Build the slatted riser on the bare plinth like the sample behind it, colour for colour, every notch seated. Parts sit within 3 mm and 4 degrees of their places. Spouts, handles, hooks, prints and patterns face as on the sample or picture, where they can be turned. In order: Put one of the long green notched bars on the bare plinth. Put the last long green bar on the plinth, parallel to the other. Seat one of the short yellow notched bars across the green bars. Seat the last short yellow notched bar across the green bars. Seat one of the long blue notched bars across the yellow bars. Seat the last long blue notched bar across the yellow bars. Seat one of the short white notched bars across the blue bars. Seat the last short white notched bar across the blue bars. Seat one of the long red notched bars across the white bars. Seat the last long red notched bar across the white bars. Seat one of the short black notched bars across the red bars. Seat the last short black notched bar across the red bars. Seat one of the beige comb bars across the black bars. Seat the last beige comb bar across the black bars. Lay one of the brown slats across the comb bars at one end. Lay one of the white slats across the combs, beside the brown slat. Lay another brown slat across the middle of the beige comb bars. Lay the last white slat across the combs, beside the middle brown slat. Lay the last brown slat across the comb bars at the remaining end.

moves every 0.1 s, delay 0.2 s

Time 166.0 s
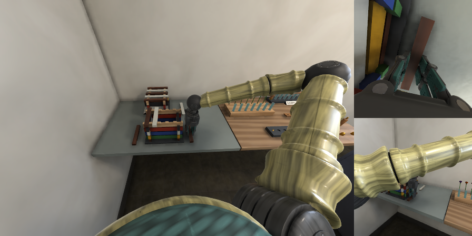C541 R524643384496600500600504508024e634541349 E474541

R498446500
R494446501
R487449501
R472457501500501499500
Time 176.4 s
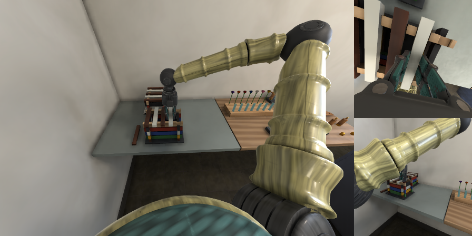C541 R493615388500600500600500504033e603517360 E474541

R499497500
R498488500
R494478498500500500513
R480472496
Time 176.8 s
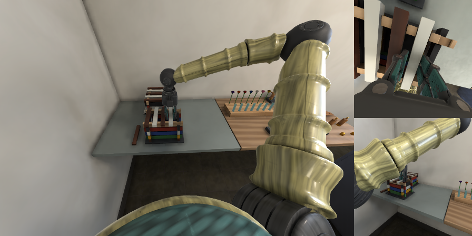C541 R493613388500600500600500504033e603516359 E474541

R464472494
R453479492
R450486491
R450492490
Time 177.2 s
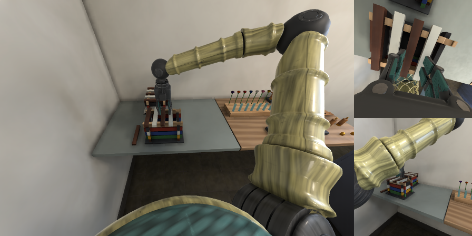C541 R479602386500600500600500504046e592509360 E474541

R449498491
R448506491
R449513491500499501500
R454522491e451503508
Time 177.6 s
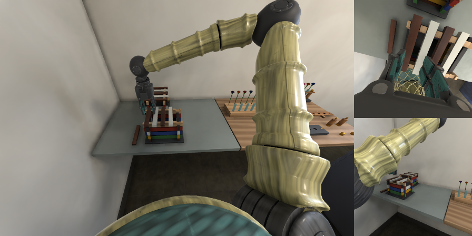C541 R457601382501600500600499504046e570505364 E474541

R459530493
R466538494
R473545495
R483549497
